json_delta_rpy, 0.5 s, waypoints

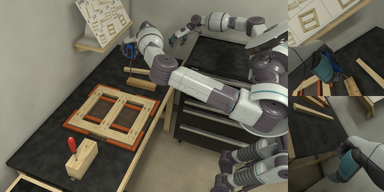R 710 -736 81, 22 -12 -97, 76 64 9, 65, tips 21 15 153, 30 100 155, 6 100 155. L 896 -228 230, 3 -2 -100, -100 -1 -3, 35, tips 20 -30 153, 29 -86 155, 7 -85 153. Base. Camera 283 1099 1154, 27 -70 -66, -92 -38 3

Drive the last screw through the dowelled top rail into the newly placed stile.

{"right": {"position": {"x": -0.7, "y": 0.1, "z": 0.1}, "thumb": {"thumb_x": 0.0, "thumb_y": 0.1, "thumb_z": 0.0}, "middle": {"middle_x": 0.0, "middle_y": 0.7, "middle_z": -0.1}}, "left": {"position": {"x": 3.9, "y": 3.6, "z": -2.2}, "rotation": {"roll": 0.0, "pitch": -0.1, "yaw": 0.0}, "grip": 0.17, "thumb": {"thumb_x": 2.9, "thumb_y": -37.7, "thumb_z": -12.8}, "index": {"index_x": 0.5, "index_y": 22.8, "index_z": -7.1}, "middle": {"middle_x": -0.2, "middle_y": 16.4, "middle_z": -6.0}}}
